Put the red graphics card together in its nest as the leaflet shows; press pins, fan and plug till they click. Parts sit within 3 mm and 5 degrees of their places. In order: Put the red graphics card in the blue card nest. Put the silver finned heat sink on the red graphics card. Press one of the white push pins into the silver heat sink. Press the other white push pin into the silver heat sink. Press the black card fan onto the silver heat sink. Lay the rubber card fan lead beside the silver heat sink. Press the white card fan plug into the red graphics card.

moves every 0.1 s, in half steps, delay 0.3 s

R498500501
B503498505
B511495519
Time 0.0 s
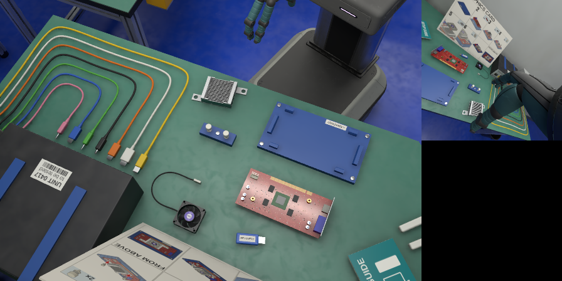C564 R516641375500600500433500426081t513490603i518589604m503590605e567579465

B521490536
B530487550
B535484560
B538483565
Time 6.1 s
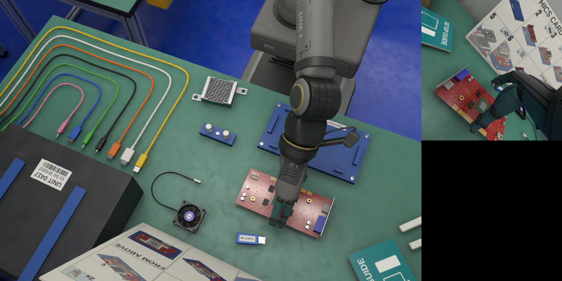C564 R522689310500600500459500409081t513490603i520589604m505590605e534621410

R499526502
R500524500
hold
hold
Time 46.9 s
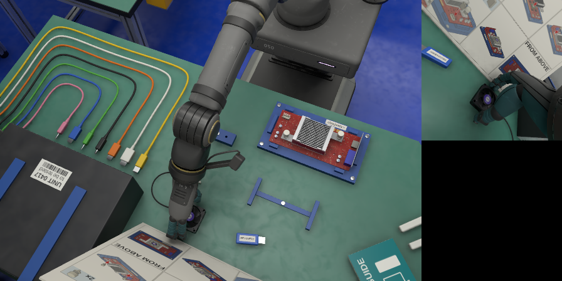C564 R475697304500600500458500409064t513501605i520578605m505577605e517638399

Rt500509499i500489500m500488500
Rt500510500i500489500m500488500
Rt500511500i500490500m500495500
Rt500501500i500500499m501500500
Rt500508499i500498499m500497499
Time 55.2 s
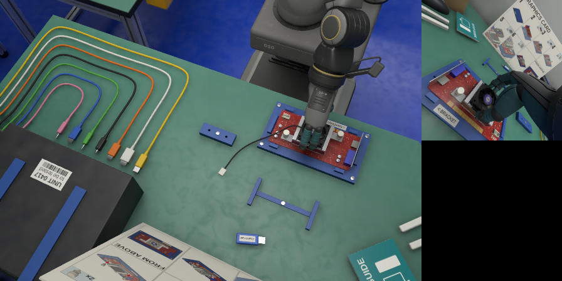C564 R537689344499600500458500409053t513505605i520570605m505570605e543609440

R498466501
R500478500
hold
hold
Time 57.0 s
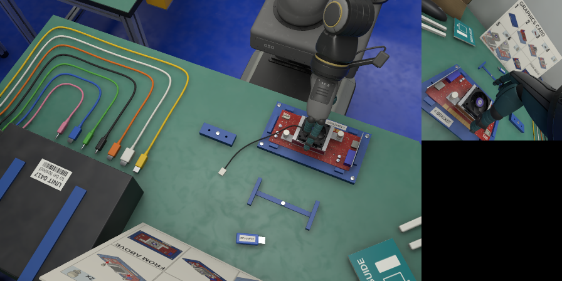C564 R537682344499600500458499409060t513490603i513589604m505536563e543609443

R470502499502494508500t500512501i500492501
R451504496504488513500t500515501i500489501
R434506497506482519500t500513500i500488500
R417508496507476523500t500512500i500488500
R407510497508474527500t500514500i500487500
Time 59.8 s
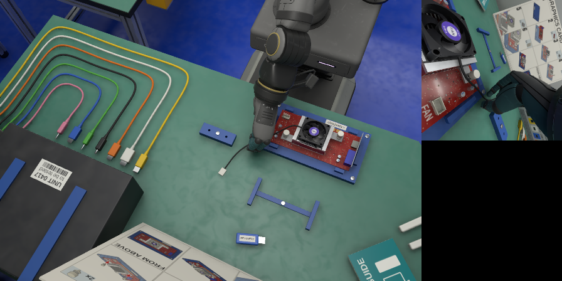C564 R508697343470595505485500401005t513526605i513552606m505537562e540611432

Rt500506500i501494500
Rt500506500i501493500
Rt500506500i501494499
R499490498t499506500i500494499
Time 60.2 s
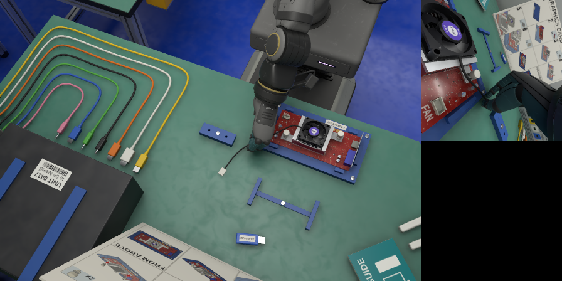C564 R508697343470595505485500401000t513531605i514548606m505537562e540611432

R499482498500498500500t499507499i500494498
R501478498500492500500t500507499
R503480497500484500500i501494498
R504480493500478500500t501509497i502489497m500500498
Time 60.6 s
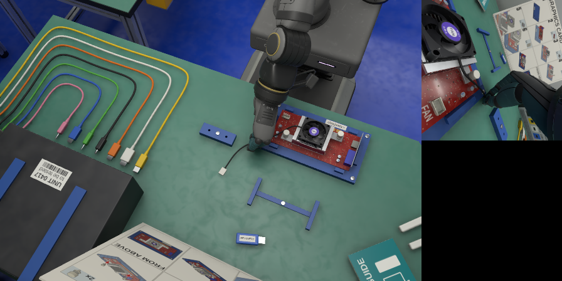C564 R508696343470595505485500401000t513535606i513546606m505537562e540611432

R503480491500474500500m500500497
R505480490500472500500
R506480492500472500500t500510497m500500497
R506482492500472500500i501489497
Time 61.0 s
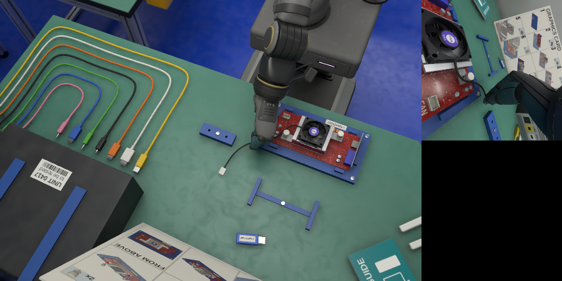C564 R508692342469595501496500400000t513535606i514546606m505537561e539610434

R506482492500472500500m500500497
R505480490500472500500
R507480489499472498500m500500498
R507480489499472498500
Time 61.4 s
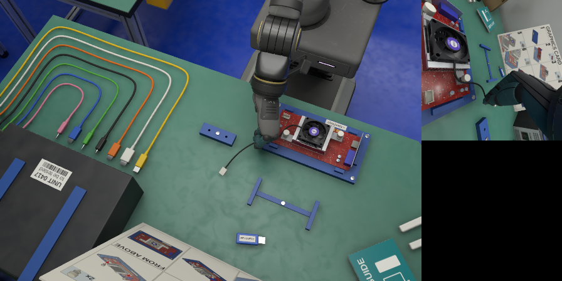C564 R510689340469595496513500401000t513535606i514545606m505537558e539610435

R505480490498472501500
R506480492498472501500
R506482492500474500500
R504484493500478500500
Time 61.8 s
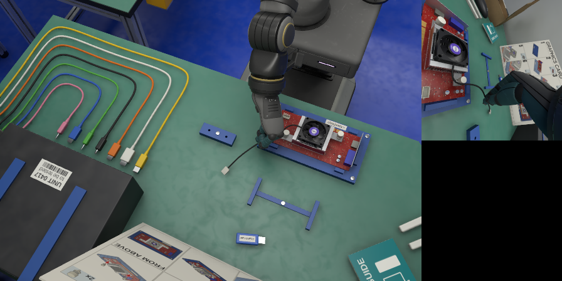C564 R511686338471595491530500404000t513535606i514545606m505537556e538610435

R503490495500484500500
R501494498500490500500
hold
hold
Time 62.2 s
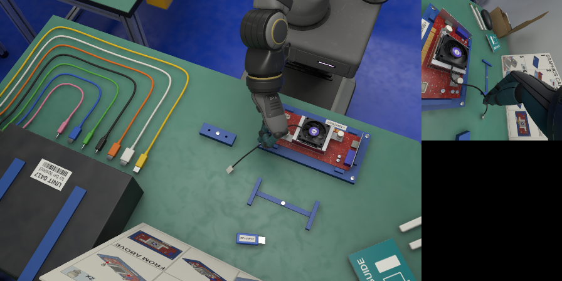C564 R512683337472595487543500410000t513535606i514545606m505537556e537610434

hold
R493504496
R488510493500498500500
R485514492
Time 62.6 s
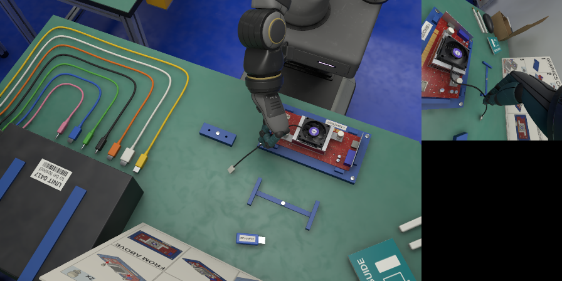C564 R512683337472595486545500410000t513535606i514545606m505537556e537610434

R487514491
R492510494t500505498i501495498m500500501
R495504497t500496499i500503499m500500504
Rt500489499i499509500m500500505
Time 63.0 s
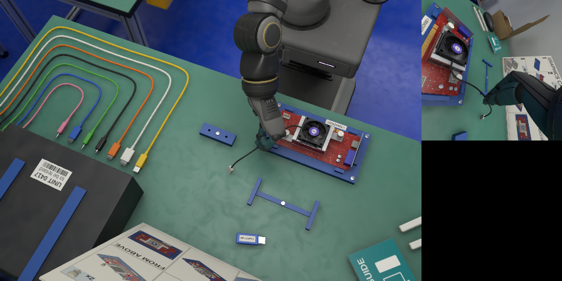C564 R510685336472595486545500411000t513535606i514545606m505537556e536611432

R498500501t500489499i499512500m500500505
Rt500490499i499509499
Rt500496499i500504499
Rt500499500
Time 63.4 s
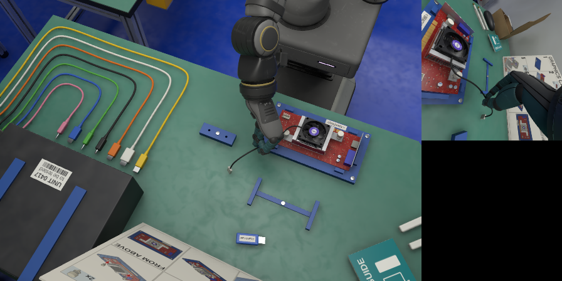C564 R510685335472595486545500411004t513527605i513552606m505537561e535611432

R498498501
R498488501
R498478501i500500501
R500472500
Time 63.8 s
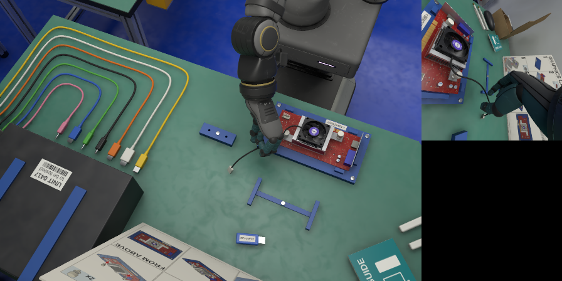C564 R510685335472595486545500411010t513523604i513556605m505537562e535611432

R499474498
R499482498
hold
hold
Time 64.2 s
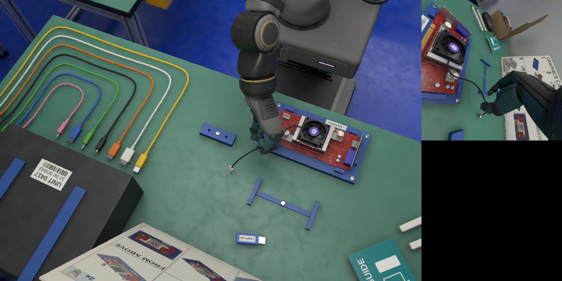C564 R510681335472595486545500411010t513523605i513556606m505537562e536611433

hold
R496500499498502494500
R491500498497506489500
R485500498494512479500
R481500499492518473500
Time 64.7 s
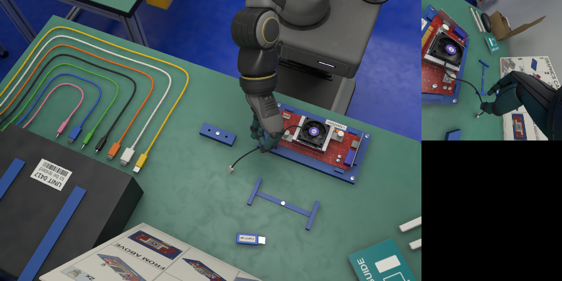C564 R510680335472595486545500411010t513523605i513556606m505537562e536611433

R477500501490522467500
R475500499490522466500
R475500499486524462500
R472500498486524462500
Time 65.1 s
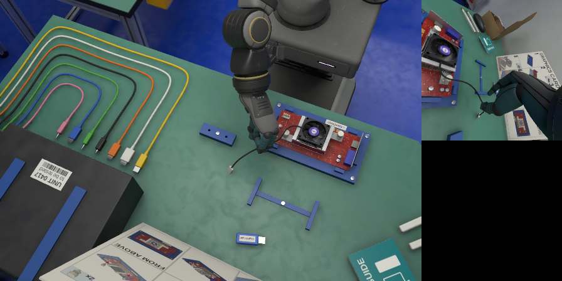C564 R508680335483597484538491408010t513523605i513556606m505537562e534611432

R475502499486524462500
R475502499486524462500
R475502499486524462500
R475502499488526462500
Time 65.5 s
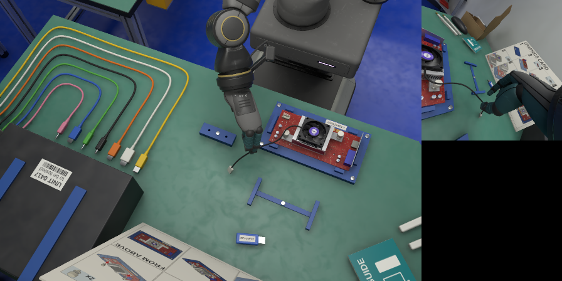C564 R504680335503597477520477405010t513523605i513556606m505537562e532612432

R475502499489526464500
R475502499488524462500
R475502499486524462500
R475502499486524462500
